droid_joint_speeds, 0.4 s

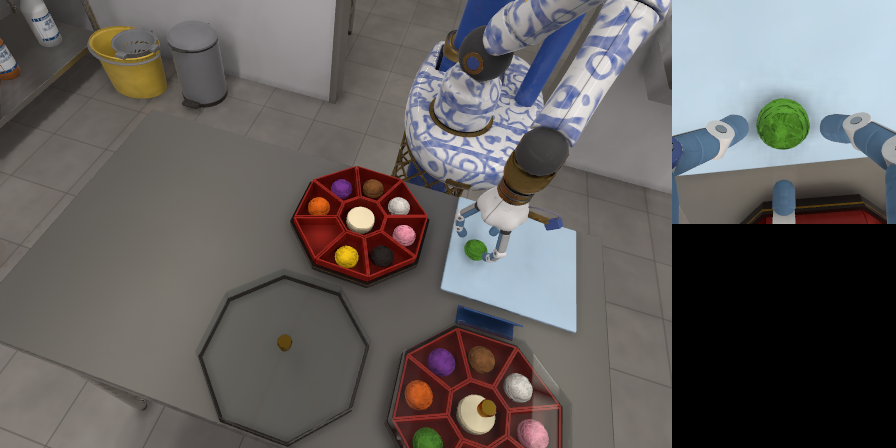R joints -65 29 -57 127 37 42 20, 402 97 59, 1 0 -100, 80 -61 1, 59, tips 0 -37 147, 33 19 147, -33 19 147. Torso joints 534. Base. Camera 937 -99 757, -55 -11 -83, -30 95 7

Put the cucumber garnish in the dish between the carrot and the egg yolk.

[0.03, 0.02, 0.03, 0.00, 0.02, -0.02, -0.02, 0.58, 0.000, 0.000, 0.000, 0.000, 0.000, 0.000, 0.000, 0.000, 0.000, 0.000, 0.000, 0.000, 0.000]
